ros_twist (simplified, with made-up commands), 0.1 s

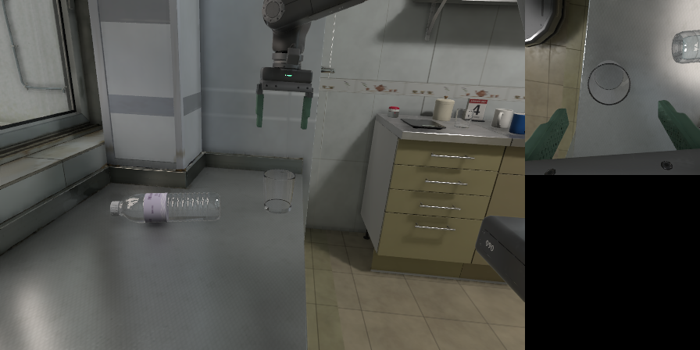R 598 -237 221, 2 4 -100, 97 24 3, 96. Camera 572 535 362, 8 -94 -33, -99 -10 4

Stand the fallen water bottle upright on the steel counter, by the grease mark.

twist: {linear: {x: 0.103, y: 0.049, z: -0.024}, angular: {x: 0.01, y: 0.03, z: -0.75}}
gripper: {position: 0.096}
